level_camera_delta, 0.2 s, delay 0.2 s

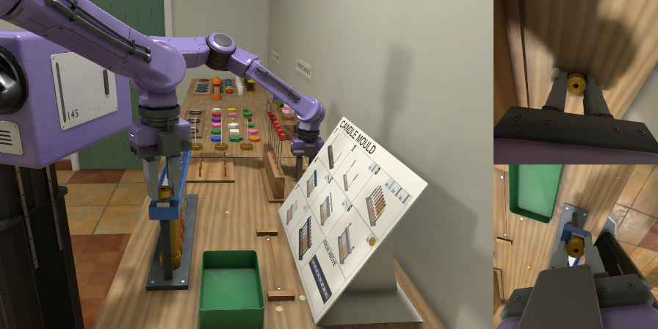R -142 296 648, -1 100 0, -83 -1 -56, 28. L 199 481 1186, 0 100 0, 100 0 7, 29. Base. Camera 498, 1 35 94, 100 -2 0

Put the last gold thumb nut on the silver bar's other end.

R500501500500500500489 L498432496500500500489
